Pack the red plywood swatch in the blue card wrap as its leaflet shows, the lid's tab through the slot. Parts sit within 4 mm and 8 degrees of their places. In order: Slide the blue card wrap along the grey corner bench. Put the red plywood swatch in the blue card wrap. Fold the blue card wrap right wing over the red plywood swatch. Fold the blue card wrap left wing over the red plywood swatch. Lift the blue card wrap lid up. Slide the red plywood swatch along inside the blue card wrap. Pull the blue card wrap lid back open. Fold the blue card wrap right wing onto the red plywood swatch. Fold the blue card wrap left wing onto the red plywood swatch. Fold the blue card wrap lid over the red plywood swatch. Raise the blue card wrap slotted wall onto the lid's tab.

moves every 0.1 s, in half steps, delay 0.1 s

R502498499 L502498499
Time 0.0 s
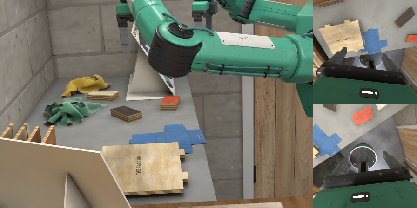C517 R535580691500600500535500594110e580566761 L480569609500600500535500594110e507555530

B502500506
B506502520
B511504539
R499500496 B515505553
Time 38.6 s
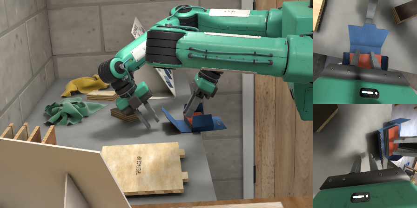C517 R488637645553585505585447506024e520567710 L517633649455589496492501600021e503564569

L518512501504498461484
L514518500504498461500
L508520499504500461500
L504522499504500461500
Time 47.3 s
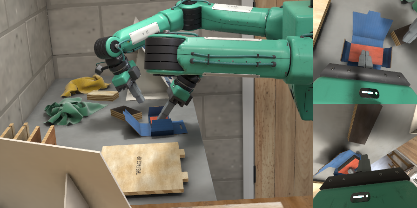C517 R481626669542589515524473593000e525564724 L493635645442581494491500600000e502564562

R536520496487464496500
R530516497487466494500
R524512496489468494500e503506506
R514508498493480497500
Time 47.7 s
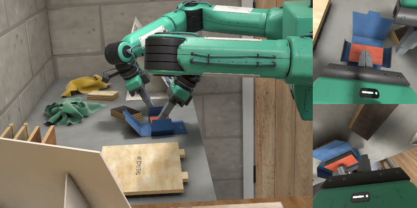C517 R488630668541589518498481598000e526566726 L493635645442581494491500600000e502564562

hold
hold
R500498500500500500500
R500498498
R501500492
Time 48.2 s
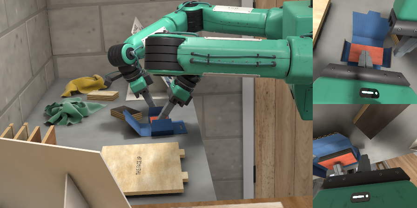C517 R489631668541589519492483598000e527566727 L493635645442581494491500600000e502564562

R502504486498498500500 L502514500
R502506475484498498500
R503506469471500496514
R503508479469500497500
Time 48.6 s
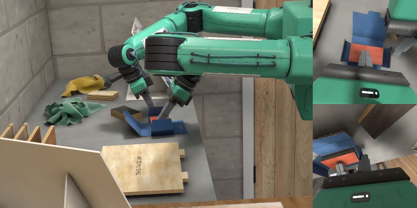C517 R489632664541590513491490599001e527568727 L493635645442581495491500600000e502564562

R502510490471500498516
R502508488469500499500
R503508483467500497500
R503506479469500497500
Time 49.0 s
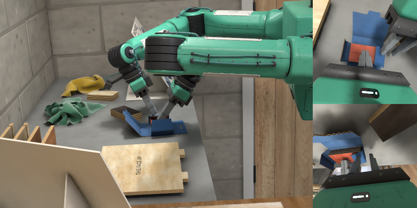C517 R489634662543590495491509599028e529573732 L493635645442581494491500600000e502564562

R503504481477502497500
R501502492488500500500
R501502504 L502512500
R501508508 L504506499
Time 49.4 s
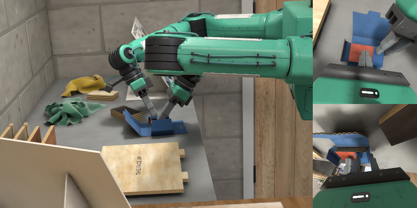C517 R489635659544588480491526596028e531578735 L493635645442581494491500600000e502564562

R501514506 L506494499
L506478497497500496500
L505460495493500497500
L509448480490500500500e505460495
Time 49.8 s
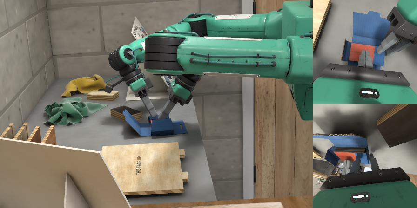C517 R489635660544587480490527596029e531578736 L494633645443582494491501600000e502563562

Re497496496 L515446463490500500500
L517462441490500500500
L517486425491500497500
R502510500 L518506420490500498500
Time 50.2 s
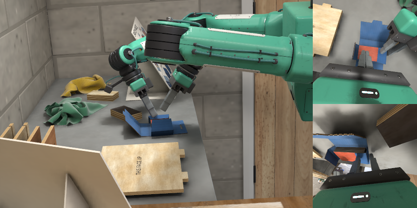C517 R489635660544587479490527596029e531577736 L497623636443581488491509599000e504555554

L515518429490500500500e501500455
L512528458490500500500e500502486
L505534483492498499500e497512509
L504532497494500499500
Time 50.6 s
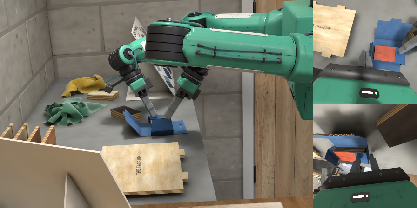C517 R489635660544587480490527596029e531577735 L500628624444581482492516598000e504556550

L500522500
L500512500
hold
hold
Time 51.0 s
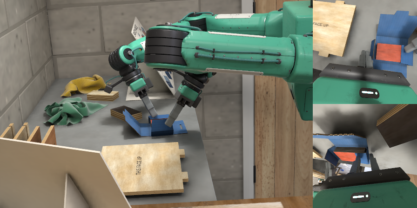C517 R489635660544587479490527596029e531577735 L500632624444581481492517598000e503558551

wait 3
L500498498
hold
hold
L500500500
hold
hold
L499500508
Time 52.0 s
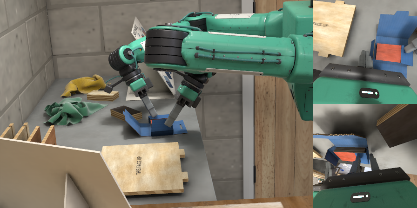C517 R489635660544587479490527596029e531577735 L499632624444581481492517598000e503558551

L497500519502498500500
L497502531514498502500
L497504535529500502514
L499508522533500503500
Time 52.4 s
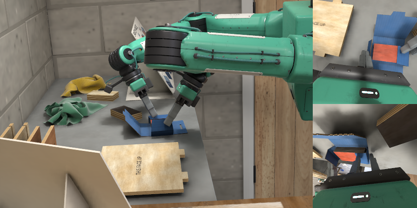C517 R489635660544587479490527596029e531577735 L499632629444581486490511599002e503561551

L500508510529500504516
L502510510531500503500e502524459
L500508516535502503500e503524457
L499506518531502501500e505528469
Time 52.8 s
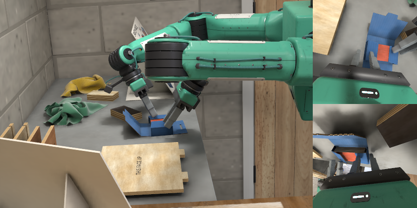C517 R489635660544587479490527596029e531577735 L498634632442581505490488599028e503566543

L499506518522500501500
L500510512
L501512504504500501500
L502512500
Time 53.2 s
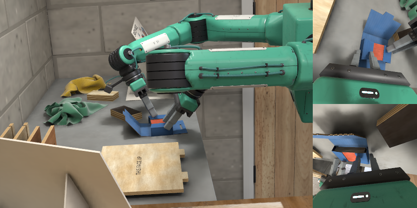C517 R489635660544587480490527596029e531578736 L498635635441579515491474596028e503570541

hold
hold
L500498502483500497500
R502512500 L499486506469500495500
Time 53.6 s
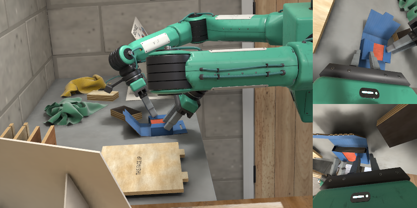C517 R489635660544587480490527596029e531578736 L498635635440579516491474596029e503569542

L497488523467500497500
L498496537476500502500
L498502537486500504500e498490565
L497502533495500505516
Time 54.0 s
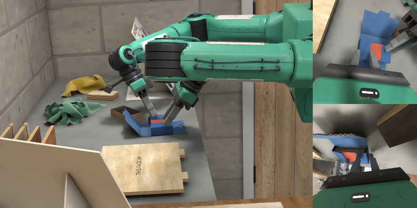C517 R489635660544587479490527596029e531578735 L498634640441581499491494599029e502565557

R502512500 L498500529499500504500
L500500524499500504524
L499498522501500504500
L499498520501500504516
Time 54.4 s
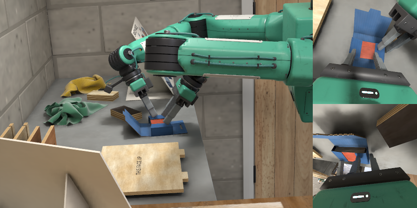C517 R489635660544587479490527596029e531578735 L497634646439579498491496599063e502565562

L498498514
L499500506500500502500
L499500496498500500500
L500502490496500501500
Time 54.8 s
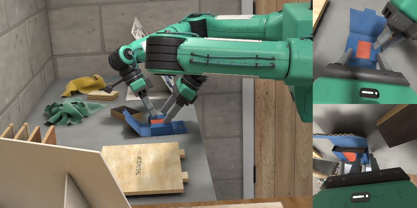C517 R489635660544587479490528596029e531578735 L497634649437578497491496599079e503565566

L500508490494500499500
L501514494492500499500
L501514496
hold
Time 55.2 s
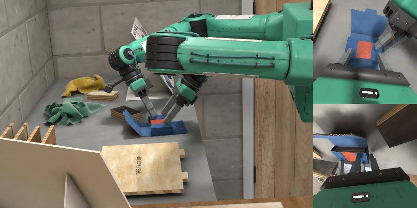C517 R489635660544587479490527596029e531578736 L497634648437577494491500600078e503565567

hold
R500500500 L502514498
R500488500504504499500
R496476499510516498500
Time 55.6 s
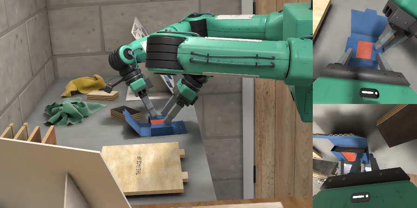C517 R489635660544587480492527596028e531578735 L497634648436577494491500600078e503565567

R493466495514526500497 L501514496498500500500
R486466490516532502500 L501514496498500512500
R482470487518534501497 L501514496495500523500e506498536
R477476483518536501500 L502514498497500519500
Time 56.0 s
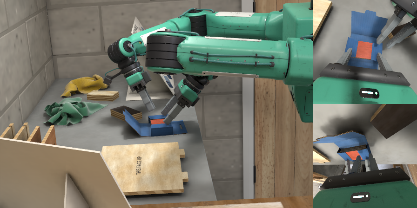C517 R486628658540590481512516598022e530572734 L497634648429570493490500600078e503564571

R475480482516536501497e488472478
R475480480516534502500
R475482480516534500496
R475482480516534500500
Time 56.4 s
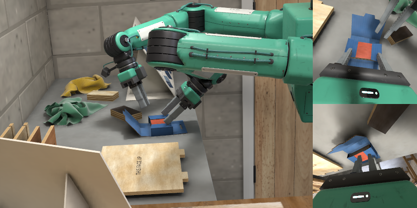C517 R481624654535592482537504593015e528567729 L497634648426567493490499600078e503563572

R473482480516534502497
R475482480516534502500
R475484480518534501500
R473486480518534501500
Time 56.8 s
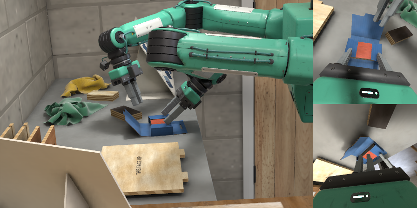C517 R476621651531594485556495582012e526564725 L497634648426567493490499600078e503563572

R471486480516534502496
R471486482516534502500
R469490485516534502500
R468494487516534502500
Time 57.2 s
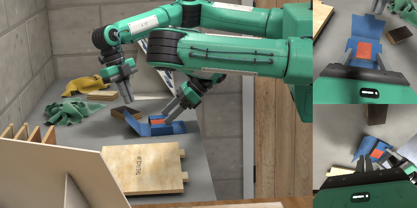C517 R469618647527596490577485562006e523559715 L497634648426567493490499600078e503563572

R468496487516534502494
R468498487516534502500e486486448
R466502489516536502500e485490446
R468508491516536502500e486500448
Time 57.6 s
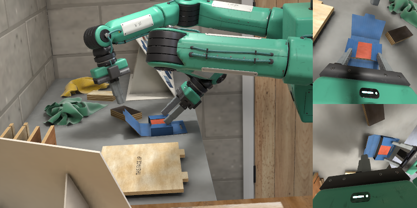C517 R463618644525597495589480542000e521557708 L497634648426567493490499600078e503563572

R474518492518534499500e488512449
R481526495518534501500
R487534496516532500500
R500546500511520494500
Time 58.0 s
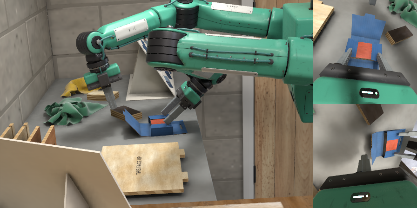C517 R457623643524597501596476512000e518559697 L497634648426567493490500600078e503563572

R514558500506506487500
R527562502501500482500
R533556503501500482500
R541542506502500484500
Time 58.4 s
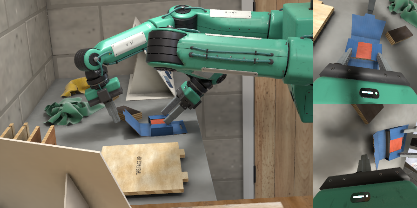C517 R461635643536593503593464508000e517567694 L497634648426567493490500600078e503563572

R545526503502500486500
R545508503
R541494502499500496500
R533484503
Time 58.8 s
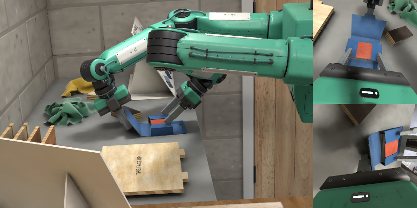C517 R470638644542591504590458508000e518568699 L497634648426567493490500600078e503563572

R527480502
R525476502
R527476502500500500513
R525482502499500496500
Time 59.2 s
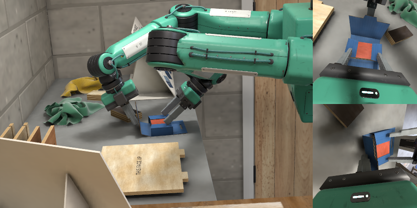C517 R476634644542591504591458508010e519564705 L497634648426567493490499600078e503563572

R525488502501500492514
R525498502500500490500
R525502502500500490500
R527506502502500488500
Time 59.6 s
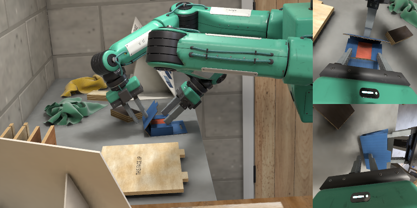C517 R481633645547588504588453508024e519565706 L497634648426567493490500600078e503563572

R527506502502500488500e497508494
R527504502501500492500e500500502
R524500500
R516500501
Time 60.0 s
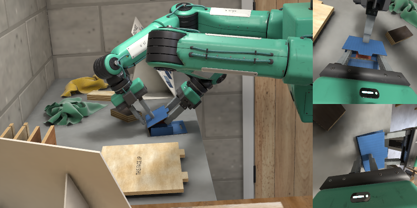C517 R486634645552585505585448507024e520564708 L497634648426567493490500600078e503563572

hold
hold
hold
L504504497
R504502501 L512494498
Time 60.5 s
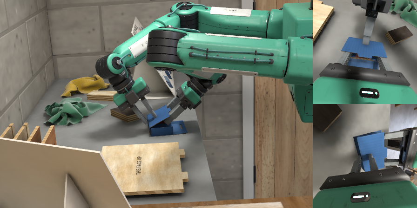C517 R486634645552585505585447507024e520564708 L497634648426567493490500600079e503563572

L533490501497500496500
R508506501500500500500 L555490504
R508508501 L563494504e505502530
R506512501 L557498505502500498485e507490529
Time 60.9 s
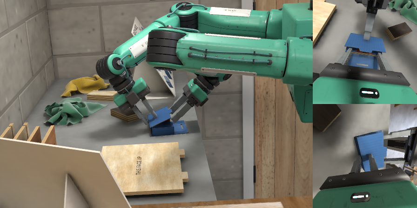C517 R487634646553585504585447507024e520565709 L506632648427568493491501600079e504563576

R502516500 L543500503501500484500e503492508
R502518500 L531500501501500469481e494506475
R502514500 L522500501504498461500e492514461
L522500501504500461485e492520459
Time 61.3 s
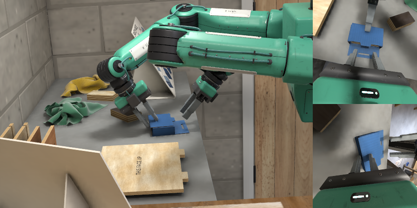C517 R487636646553585504584447507025e520566709 L514633649441580494490501600047e504563574

L522502501504500461500e492526459
L520506501504500461484
L518512501504500461500
L516516502504500461484
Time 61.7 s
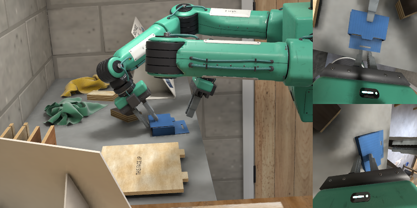C517 R487636646553584505584446507025e520566708 L518634649465594496491501600016e502569566

L510518500504498461500
L506520499504500461500
L502522500504500461500
L502522500504500463500
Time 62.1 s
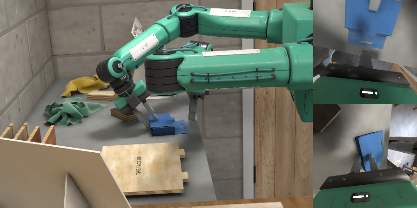C517 R487636646553584505584446507025e520566708 L519638649493600499491500600000e502578560

L502522500504500463500
L500520500503500465500
L500518500503498477500
L502514500500500490500
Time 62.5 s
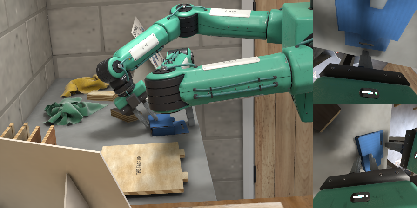C517 R487636646554584505584446507025e520566708 L519642649516599502491500600000e502586556

L502508500500500498500
hold
hold
R506510501 L498506498
R510510500 L492506499
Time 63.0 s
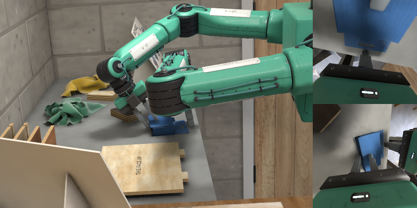C517 R487636646553584505584446507025e520566708 L519642649517598502491500600000e502587556

R510512500 L486506498
R508514501 L481506497
L479506497
L486506498
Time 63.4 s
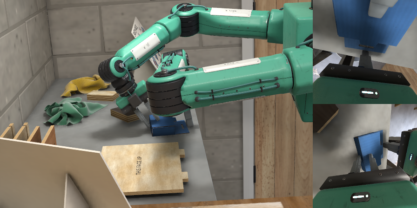C517 R488636646553585504585447507026e520566709 L517642649519598502491500600000e503587556

L486500498e498488502
L486494498
L486488498
L486482498
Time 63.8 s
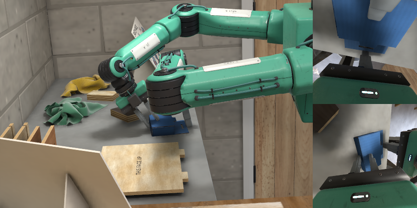C517 R488636646553585504585447507026e520566709 L517642649520598501491500600000e502586556

L482476499499498508500
L477474497500498510500
L473476498500498512500
L484478498498500512500
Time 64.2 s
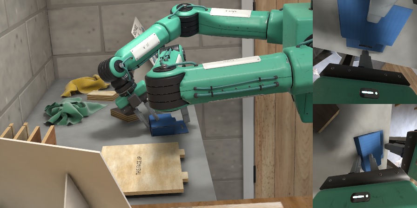C517 R488636646553585504585447507026e520566709 L514638649517599502490500600000e502583555

L484480498498500516500
L479486497499502518500
L477492497498502525500
L479496497497500531500
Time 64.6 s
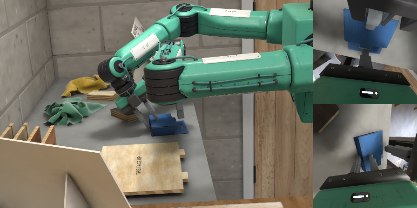C517 R488636646553585505584447507026e520566709 L509634648505600500491500600000e502577556

L484498498497500535500
L484500498497500535500
L488500500497500523500
L492500499
